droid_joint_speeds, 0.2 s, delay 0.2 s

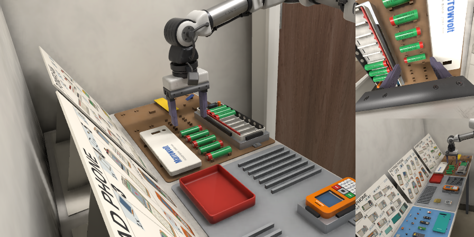R joints 79 101 -99 111 -83 78 96, 660 -195 53, 0 0 -100, 91 41 0, 77. Torso joints 611. Base. Camera 670 556 405, 3 -90 -43, -99 2 -10

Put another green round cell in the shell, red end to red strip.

[-0.01, -0.08, -0.10, 0.01, -0.10, -0.09, 0.03, 0.35, 0.000, 0.000, 0.000, 0.00]
